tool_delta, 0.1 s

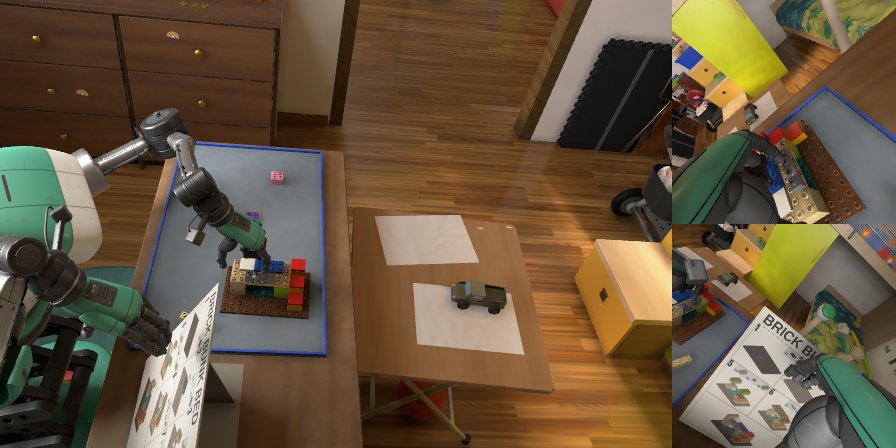R -240 788 504, 0 100 0, 100 0 3, 96, tips 15 -12 123, 21 106 124, 4 106 125, -13 107 122, -28 104 102. L -87 940 784, -5 100 0, -100 -5 1, 48, tips 15 -3 124, 15 -90 125, 6 -43 74, -10 -40 66, -21 -39 59. Base. Camera 1821, 8 71 70, 99 -11 0

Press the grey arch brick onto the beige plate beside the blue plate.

R500500501 L500505506498500500499t500500500i500500500m500500500r500500500l500500500 B500500500
